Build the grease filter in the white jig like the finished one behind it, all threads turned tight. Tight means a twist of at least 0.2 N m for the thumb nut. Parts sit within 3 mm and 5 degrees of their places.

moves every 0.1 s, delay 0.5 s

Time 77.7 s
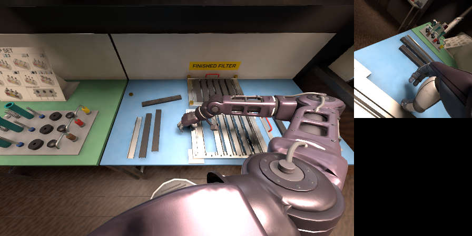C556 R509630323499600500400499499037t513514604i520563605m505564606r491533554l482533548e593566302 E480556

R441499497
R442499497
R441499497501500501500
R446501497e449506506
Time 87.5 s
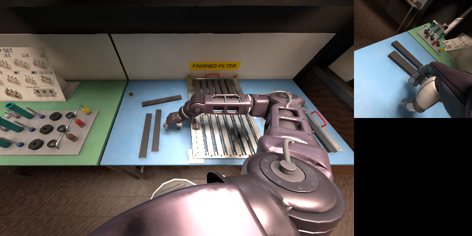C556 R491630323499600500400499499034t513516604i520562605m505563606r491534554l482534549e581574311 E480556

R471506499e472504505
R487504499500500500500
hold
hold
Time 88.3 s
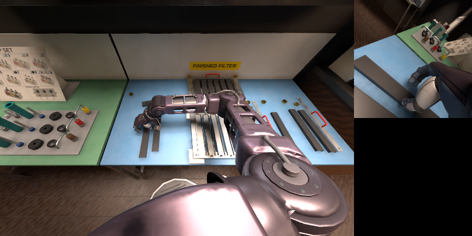C556 R458632323500600500400500499034t513516604i520562605m505563606r492534556l482533550e547583322 E480556

R500509499
R500503499
hold
hold
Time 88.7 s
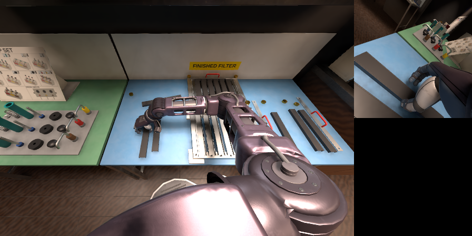C556 R458636323500600500400500499039t512513605i520565605m505565606r492534556l482533550e547585322 E480556

Rt500505500i500495500m500494500
hold
Rt500505500i500495500m500494500
Rt500504500i500495500m500494500
Rt500501500i500494500m500499499
Rt500503500i499498500m500498499
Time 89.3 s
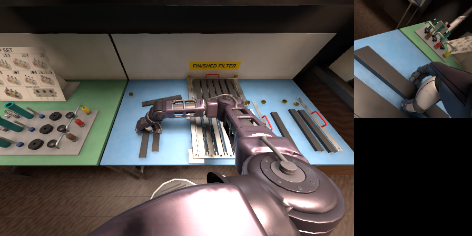C556 R458640323500600500400500499040t513513604i520565605m505566606r492534556l482533550e547586321 E480556

Rt501510498i499497499m500496498r500500498l500500499
Rt501516496i499495498m500493498l500500498
Ri499494498r500500497l501500498
Rt501516496i499492498m500492497l501500498
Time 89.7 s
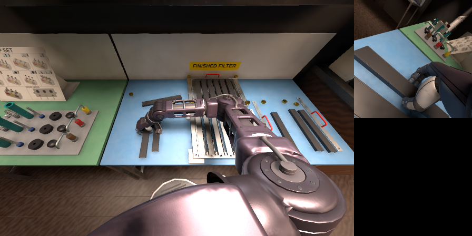C556 R458640323500600500400500499030t513518604i520560606m505560606r492534556l482533550e547586321 E480556

Rr500500498l501501498
Rt501515497m500491498r500500498l500500498
R499494499r500500498l500500498
R499485499
R502473499m499492497r500500498l500500498
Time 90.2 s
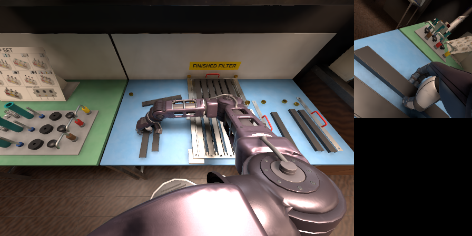C556 R458640323500600500400500499028t513519604i520559605m505559605r492534553l482533548e547586321 E480556

R508462499
R521465499
R539478499t501516496r500501498l500501499
R552492499500500500500
R557498499
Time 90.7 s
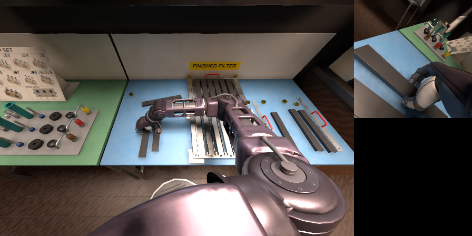C556 R458637323500600500400500499027t513519605i520559605m506559606r492534551l482533545e547585321 E480556

R558499499
R558500499
R558500500
R558500500
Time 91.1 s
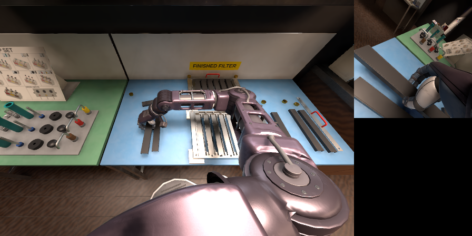C556 R467625323500600500400500499027t513519605i520559605m505558605r492534549l482533544e557579322 E480556

R557500499
R557500499
R557500500
R558500500
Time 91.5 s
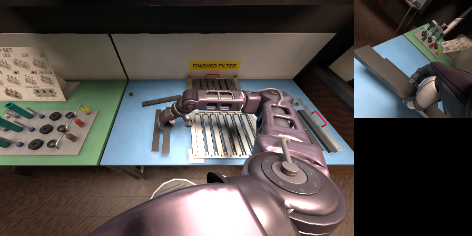C556 R490625323499600500400499499027t513519605i520559605m505558605r492535548l482534543e578573313 E480556

R548507500500500500500
R533517500
R517519500
R506511500
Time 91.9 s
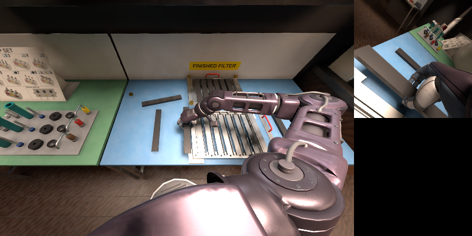C556 R513625324499600500400499499027t513519605i520559605m505558605r492535548l482534543e595564300 E480556

hold
hold
hold
R498500499501499498500
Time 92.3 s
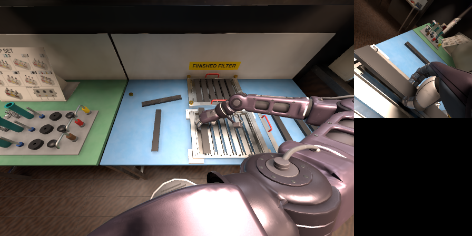C556 R533628324498600500400498499027t513519605i520559605m505558605r492535548l482534543e603557289 E480556

R498501499501499497500
R497503499501499498500
R498505499500499499500
R499507499500499499500
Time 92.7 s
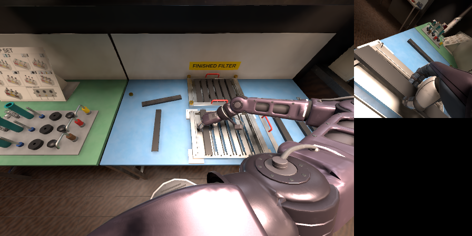C556 R535631324499600500400499499027t513519605i520559605m505558605r492535548l482534543e603557289 E480556

R499508500
R499509500t500516496i500493499m500493498r500501499l500501500
R499509499
hold
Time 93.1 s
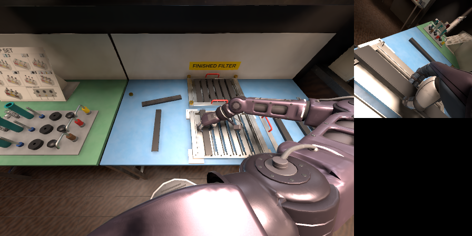C556 R535632324501600501400501498027t513519605i520559605m505558605r492535548l482534543e603558290 E480556

hold
hold
R499499499
R499494499
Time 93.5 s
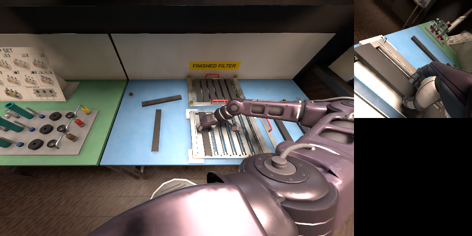C556 R535635324502600501400502497027t513519605i520558605m505558605r492535547l482534543e602560291 E480556

R499487499
R499482500
R499486500
hold
hold
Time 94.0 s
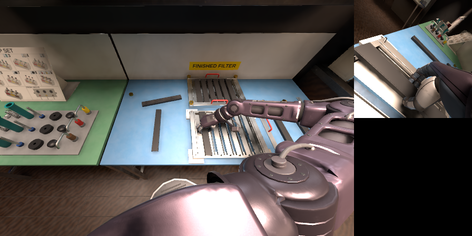C556 R535635324502600501400502497027t512519604i520559606m505558605r492536547l482535543e602560291 E480556

hold
R499500499501501500500
R499501499502502500500
R499502499503502500500
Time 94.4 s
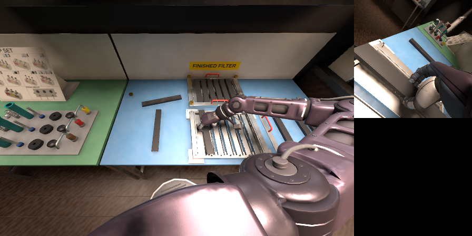C556 R535630324502600501400502497027t512519604i520559606m505559606r492536547l482535543e603557289 E480556

R499503499503502500500
R499505499
R499506500
R499508500
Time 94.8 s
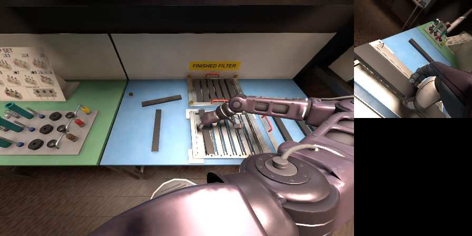C556 R535630324502600502400502497027t512519604i520559606m505559606r492536547l482535543e603557289 E480556

R499509499t502516496r499501500
R499509499
R499508500
R499505499
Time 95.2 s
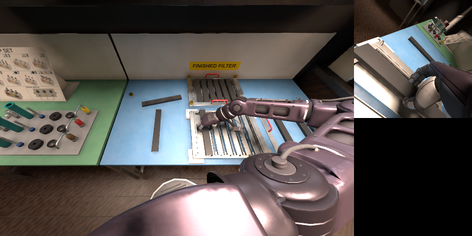C556 R535632324502600505400502500027t512519604i520559606m505559606r492536547l482535543e604557289 E480556

R499502499501500500500
hold
hold
Rt502512497i499494498m500494498
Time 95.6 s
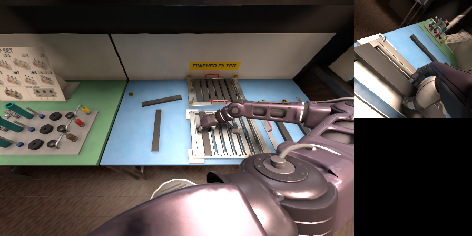C556 R535635324502600505400502500027t512519604i520559606m505559606r491536547l482535543e603559289 E480556

Rt501504499i500498499m500498499
R499499500t500499500i500501500m500501500
Rt500497500i500503500m500503500
Rt500496500i500505500m500504500
